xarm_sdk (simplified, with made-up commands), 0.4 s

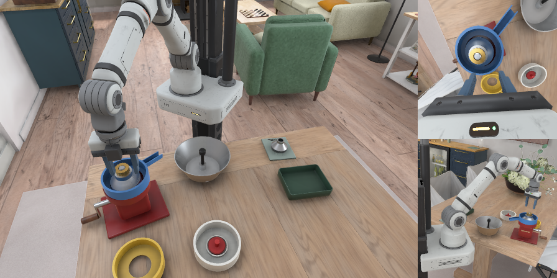R 664 183 239, 0 0 -100, -56 83 0, 52. Base. Camera 972 600 756, -67 -35 -66, -47 88 0
arm.set_servo_cartesian([663.8, 183.2, 238.9, 179.8, 0.0, -146.0])
arm.set_gripper_position(400)
base.move(0.0, 0.0, 0.0)

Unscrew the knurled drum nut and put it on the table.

arm.set_servo_cartesian([641.9, 143.4, 231.0, 179.8, -0.3, -155.9])
